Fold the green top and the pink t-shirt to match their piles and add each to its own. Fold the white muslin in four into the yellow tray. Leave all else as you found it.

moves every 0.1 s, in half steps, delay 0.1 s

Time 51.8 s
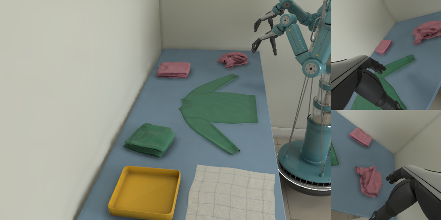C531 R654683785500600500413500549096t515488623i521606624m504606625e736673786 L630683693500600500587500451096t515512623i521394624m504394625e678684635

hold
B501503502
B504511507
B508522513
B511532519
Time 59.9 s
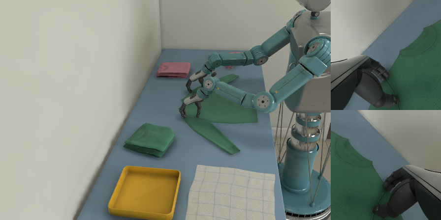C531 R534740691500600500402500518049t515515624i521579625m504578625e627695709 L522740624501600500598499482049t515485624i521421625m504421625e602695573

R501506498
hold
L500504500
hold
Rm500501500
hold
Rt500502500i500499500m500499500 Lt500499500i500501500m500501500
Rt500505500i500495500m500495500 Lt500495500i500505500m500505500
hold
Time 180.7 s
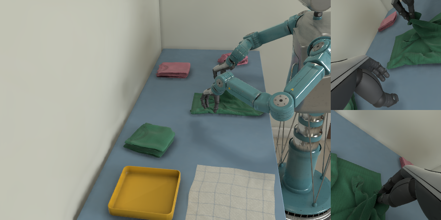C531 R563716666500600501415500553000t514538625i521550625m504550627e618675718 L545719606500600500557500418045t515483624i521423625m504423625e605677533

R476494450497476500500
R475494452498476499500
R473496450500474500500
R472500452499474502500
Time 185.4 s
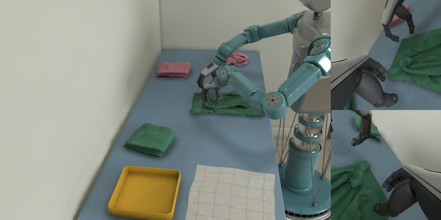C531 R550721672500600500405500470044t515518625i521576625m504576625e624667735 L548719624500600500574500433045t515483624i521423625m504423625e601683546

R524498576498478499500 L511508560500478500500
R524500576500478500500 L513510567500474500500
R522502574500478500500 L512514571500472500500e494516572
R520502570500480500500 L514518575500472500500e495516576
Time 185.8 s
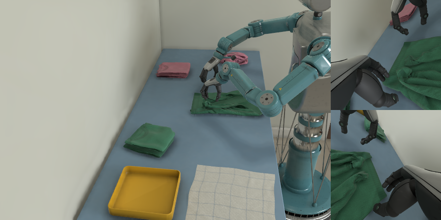C531 R555720688499600500411499454044t515518625i521576625m504576625e633663747 L551721637500600500584500446045t515483624i521423625m504423625e599687560

R519504566501482498500 L512520574502474501500e500516580
R519504559501482498500 L515522571500476500500e504514578
R516502554498484499500 L513520567499478502500
R514504547498486499500 L510518557499482502500
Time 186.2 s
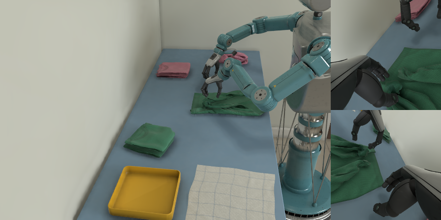C531 R559721701500600500418500443044t515518625i521576625m504576625e640661753 L553725652501600500593499463045t515483624i521423625m504423625e600690577

R510504539500488500500 L508516550500486500500
R507502529502492501500 L507514542502488501500
R506502521500494500500 L506510533502490501500
R506502512 L503506518
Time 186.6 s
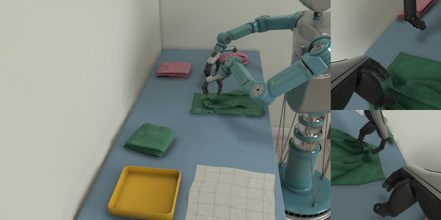C531 R561721709500600500423499437044t515518625i521576625m504576625e643661755 L555728663500600500596500473045t515483624i521423625m504423625e602690587

L501502506
hold
R498500499
hold
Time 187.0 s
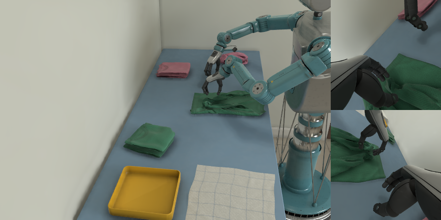C531 R561722710500600500423500436044t515518625i521576625m504576625e643661755 L555729664500600500597500474045t515483624i521423625m504423625e602690588

L500502500500496500500
L500504500500490500500
L497506500500484500500
L496508502500478500500
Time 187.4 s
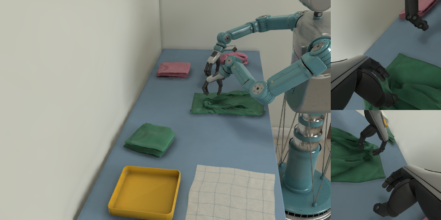C531 R561722710500600500423500436044t515518625i521576625m504576625e643661755 L555729664500600500598500480045t515483624i521423625m504423625e603691589

L496512502500472500500e504494524
L496516502500470500500e497488523
L494518501500472500500e494484523
L496522499500472500500e495484522
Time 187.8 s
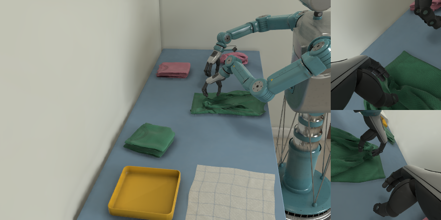C531 R561722710500600500423500436044t515518625i521576625m504576625e643661755 L554733664500600500600500500045t515483624i521423625m504423625e603689594

L497524500500474500500e497486523
L497526500500478500500e500490523
L499524502500482500500e502494520
L497518500500486500500e500494516
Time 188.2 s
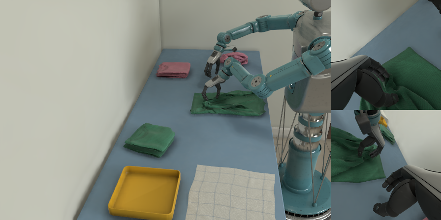C531 R561722710500600500423500436044t515518625i521576625m504576625e643661755 L554738664500600500599500517045t515483624i521423625m504423625e603686599

L500512500500492500500e500496510
L500506500
L500504500
hold
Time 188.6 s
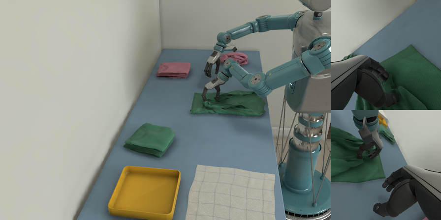C531 R561721710500600500423500436044t515518625i521576625m504576625e643661755 L553739664500600500598500521045t515483624i521423625m504423625e603686600

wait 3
Lt500498500i500502500m500502500
Lt500495500i500505500m500505500
Lm500505500
Lt500495500i500505500m500505500
Lt500496500i500505500m500505500
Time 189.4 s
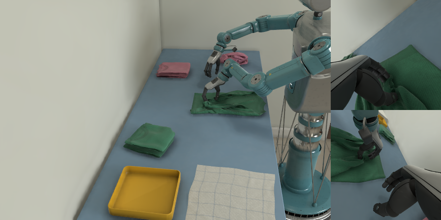C531 R561722710500600500423500436044t515518625i521576625m504576625e643661755 L553739664500600500598500520037t515479624i521427625m504427625e603686600

Lt500496500i500505500m500505500
Lt500496500i500505500m500505500
Lt500496500i500505500m500505500
Lt500495500i500505500m500505500
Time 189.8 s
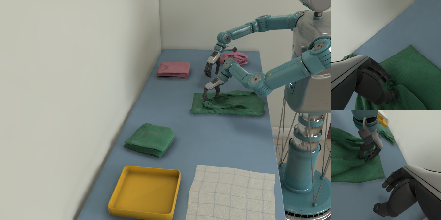C531 R561722710500600500423500436044t515518625i521576625m504576625e643661755 L553739664500600500598500520027t515475624i521433625m504433625e603686600

Lt500495500i500506500m500505500
Lt500495500i500506500m500506500
Lt500495500i500506500m500506500
Lt500495500i500506500m500506500
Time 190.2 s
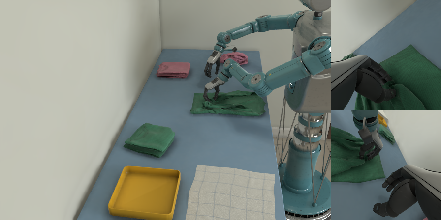C531 R561722710500600500423500436044t515518625i521576625m504576625e643661755 L553739664500600500598500520016t515471625i521440626m504439626e603686600

Lt500494500i500506500m500506500
Lt500494499i500507499m500506499
Lt500493499i500507499m500507499
Lt500492499i500507499m500507499
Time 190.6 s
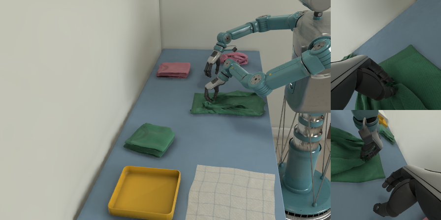C531 R561722710500600500423500436044t515518625i521576625m504576625e643661755 L553739664500600500598500520007t515467625i521446626m504445626e603686600

Lt500497499
Lt500496499
Lt501484495i499510496m501506497
Lt503470489i498517492m501509495
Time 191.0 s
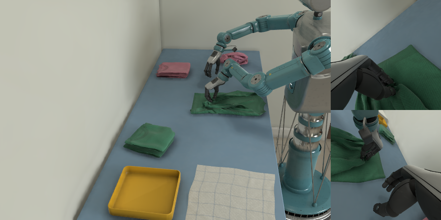C531 R561722710500600500423500436044t515518625i521576625m504576625e643661755 L553739664500600500598500520003t515467625i521449626m505449626e603686600

Lt504460481i497524487m501513492
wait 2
Lm501512493
hold
Lt504461481
Li497525487
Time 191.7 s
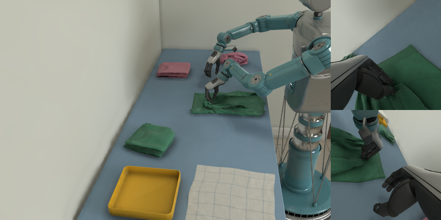C531 R561722710500600500423500436044t515518625i521576625m504576625e643661755 L553739664500600500598500520001t516466625i521449626m502451625e603686600

hold
Lm503511494
hold
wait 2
Lt503461481
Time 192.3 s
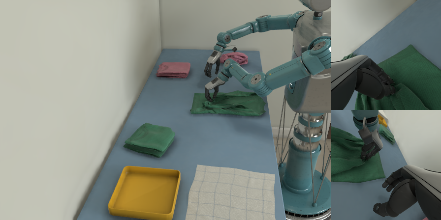C531 R561722710500600500423500436044t515518625i521576625m504576625e643661755 L553739664500600500598500520001t517466625i522449626m508450625e603686600

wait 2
R500500500500498500500 L500494500500498500500
L500488497e491490498
R498502499500498500500 L500482497500496500500e485484496
R498502496500498500500 L498476493e484482495
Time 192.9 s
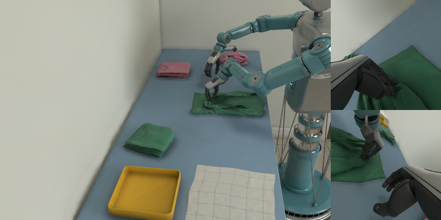C531 R561722710500600500424500435044t515518625i521576625m504576625e643661755 L553737664500600500598500522001t517466625i522449626m508450625e601684599

R497502495500496500500 L498472493500496500500e482480491
R497502495500494500500 L497472487500492500500e479476488
R496504492 L498474480500488500500e478476485
R496504489500496500500 L497476472500486500500e479478481
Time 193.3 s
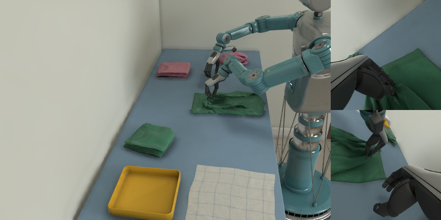C531 R560722708500600500426500433044t515518625i521576625m504576625e642662754 L553731661500600500596500529001t517466625i522449626m508450625e597680597

R494504488500496500500 L498480468500486500500e483486476
R496504489500496500500 L499484463498486499500
R494504488500496500500 L500486462498488499500
R494504488500496500500 L500488462500488500500
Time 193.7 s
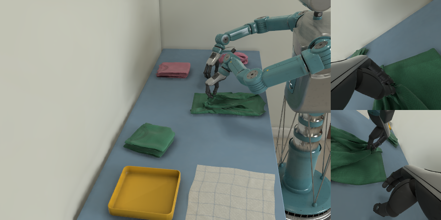C531 R559723706500600500428500431044t515518625i521576625m504576625e640663752 L553728654500600500593500537001t516466625i522449626m508450625e594678592

R497504487500496500500 L499492460500488500500
R496504489500496500500 L500494462500488500500
R496504489500496500500 L501496460500488500500
R494504488500496500500 L501496460498488499500
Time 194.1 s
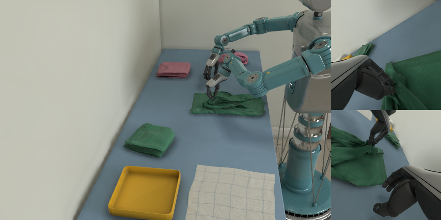C531 R558724704500600500430500429044t515518625i521576625m504576625e638663751 L553726646500600501590500545001t516466625i522449626m508450625e594679585

R496504486500496500500 L501498460498488499500
R496504486500496500500 L504500460500488500500
R496504486500496500500 L504502460500488500500
R494504485500496500500 L504500460500488500500
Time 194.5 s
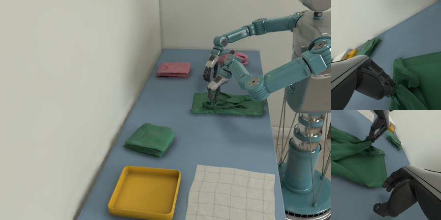C531 R557725701500600500432500426044t515518625i521576625m504576625e636664749 L554726636500600500585500553001t516466625i522450626m508450625e594681579

R494504488 L506502461500488500500e500500472
R496504486500496500500 L507502462500488500500
R496504486 L506502464498490499500
R496504489500496500500 L506502467498490499500
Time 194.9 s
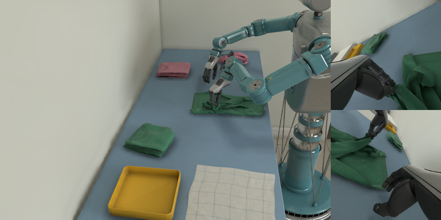C531 R556726698500600500434500425044t515518625i521576625m504576625e634665747 L555726628500600500580500560001t516466625i522450626m508450626e594682573

R496502492 L507502472500492500500
R498502490500498500500 L506502477500492500500
R498500490 L505502481
R498502493500498500500 L503502484500496500500
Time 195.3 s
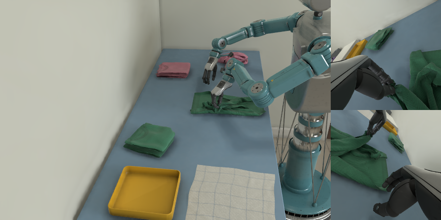C531 R556726696500600500435500424044t515518625i521576625m504576625e633665746 L556727623500600500577500563001t516466625i522450626m508450626e595683569

L500502490
R500500500
hold
hold
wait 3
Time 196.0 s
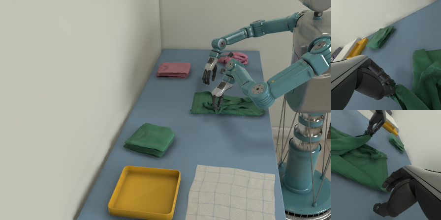C531 R556726696500600500436500424044t515518625i521576625m504576625e633665745 L556727623500600500577500564001t516466625i522450626m508450626e595683568

hold
R495502496500496500500t500504500i500497500m500497500 L501500498
R490502490500492500500t500506500i500495500m500495500 L503500497
R484504482500490500500i500495500 L504500495
R479506478502486501500t500501500i500499500m500501500 L505500494
R480510477500484500500t500507498i500495499m500498499 L505500494
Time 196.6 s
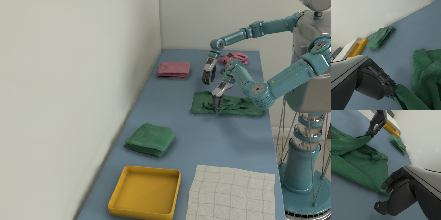C531 R553727693500600500440500420034t515523625i521571625m504572625e629667741 L557727622500600500577500564001t516466625i522450626m508450626e596683568

R479514478500482500500t500502500i500498500m500498500 L506500492
R481520479500478500500t500505499i500497499m500498500 L506500492
R481522482500478500500t501510498i500493499m500496500 L508500491
R486526486500482500500t500499500i500500501m500500501 L508500491e498496490
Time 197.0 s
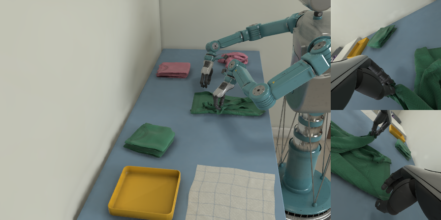C531 R548731688500600500454500411025t516529623i521567624m504570625e623669733 L558727620500600500577500564001t516466625i522450626m508450626e596684566

R489530491500488500500i500502501m500499500 L509500489e496494489
R491532495t499493502 L508500491e496494489
R494530498502498501500 L506500492e496494492
R497524497 L507500495e498494496
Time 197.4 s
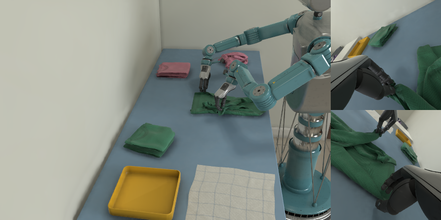C531 R546737687500600500459500409029t515525625i521569625m504569625e620672726 L560727618500600500577500564001t516466625i522450626m508450626e595683563

R500518500 L504500495e500496497
R500510500
hold
hold
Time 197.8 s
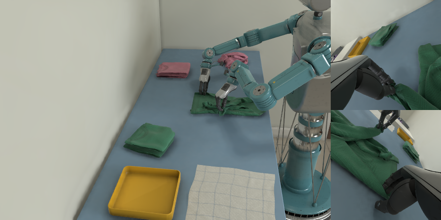C531 R546739687500600500459500409030t515524625i521569625m504569625e620673725 L560727618500600500577500564001t516466625i522450626m508450626e595682563

hold
Rt500503500i500499500
Rt500507500i500495500m500496501
Rt500507500
Rt500506500i500494500m500495500
Rt500506500i500494500m500494500
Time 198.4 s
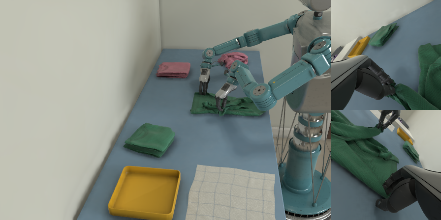C531 R546739687500600500459500409020t515530625i521565626m504565626e620673725 L560727618500600500577500564001t516466625i522450626m508450626e595682563

Rt500506500i500494500m500494500
Rt500506500i500494500m500494500
Rt500506500i500494500m500494500
Rt500506500i500494500m500494500
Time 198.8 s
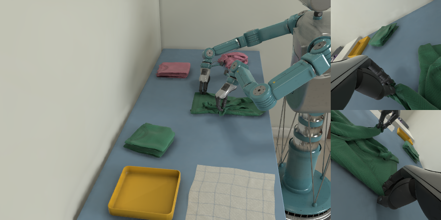C531 R546739687500600500459500409005t515538625i521557626m504558626e620673725 L560727618500600500577500564001t516466625i522450626m508450626e595682563

Rt500506500i500494500m500494500
Rt500507499i500493499m500494499
Rt500508499i500492498m500493499
Rt500504499m500493499
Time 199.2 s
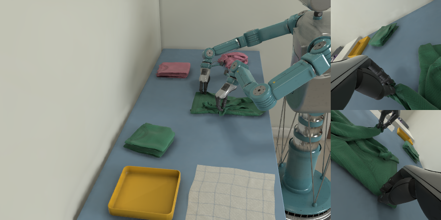C531 R546739687500600500459500409000t515539626i522553627m504553626e620673725 L560727618500600500577500564001t516466625i522450626m508450626e595682563

Rt501515495i499489496m500495497
Rt503531488i497480491m501490494
Rt505543480i496473486m501486492
Rt505543479
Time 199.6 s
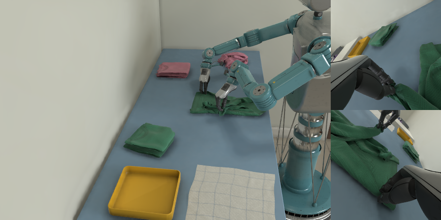C531 R546739687500600500459500409000t515540626i522552626m504551626e620673725 L560727618500600500577500564001t516466625i522450626m508450626e595682563

hold
Ri496472485
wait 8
R498496496
R498490493501500498500
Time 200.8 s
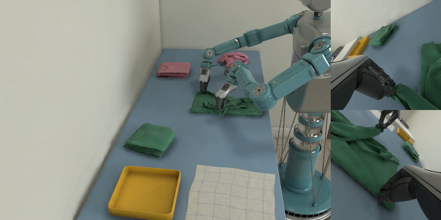C531 R546739687500600500459500409000t516541626i522553626m507551627e620672725 L560727618500600500577500564001t516466625i522450626m508450626e595682563

R498484490504500498500
R496482489507500498500
R495480483508500496500
R495480478508500496500
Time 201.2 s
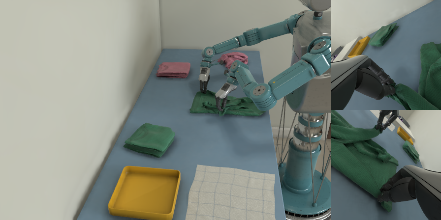C531 R546736685501600504459504409000t516541626i522553626m507551627e618670724 L560727618500600500577500564001t516466625i522450626m508450626e595682563

R494486472509500495500
R494492469512498494500e477480471
R492494468512498494500e476480466
R492496468511498496500e480484461
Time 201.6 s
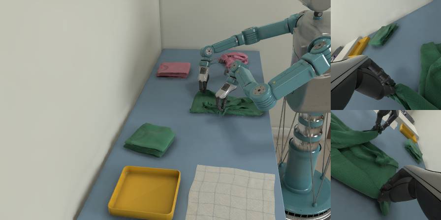C531 R544733679505599512460513409000t516541626i522553626m507551627e614666718 L560727618500600500577500564001t516466625i522450626m508450626e595682563

R494498467511498496500e481488457
R494498467511498496500
R494504467511498496500
R492508468508498496500
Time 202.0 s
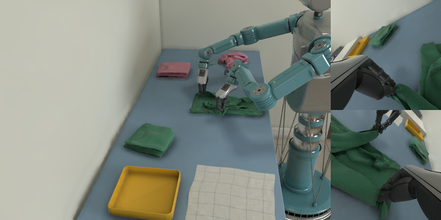C531 R543733673508598519462520410000t516541626i522553626m507551627e610664709 L560727618500600500577500564001t516466625i522450626m508450626e595682563

R494512472508498496500
R494516475507498498500
R495516478
R494516482496500502500
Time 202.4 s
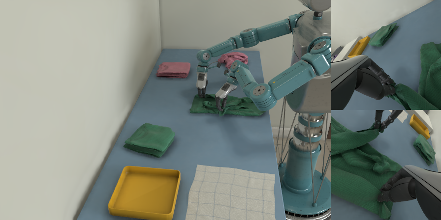C531 R542736667510597524464526411000t516541626i522553626m507551627e609664697 L560727618500600500577500564001t516466625i522450626m508450626e595682563

R494512488492500504500
R496512492492500504500
hold
hold
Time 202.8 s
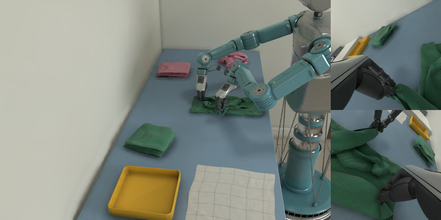C531 R541738665508598520463521410000t516541626i522553626m507551627e609666695 L560727618500600500577500564001t516466625i522450626m508450626e595682563

hold
hold
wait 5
R497500497t504541480
R494500495t503530487i497480491m498491494
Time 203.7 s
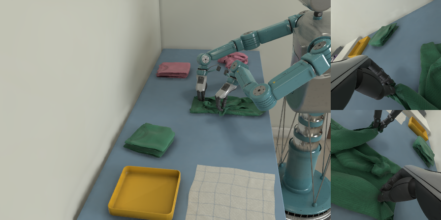C531 R541738665508598520463521409000t516541626i522553626m507551627e609666694 L560727618500600500577500564001t516466625i522450626m508450626e595682563

R492498491t500506496i499499498m498505498
R496498492t500489499i499513500m498513500e498484432
R499500494t500483499i499516499m500517500e500488449
Rt500480499i499517499m500514500e500496477
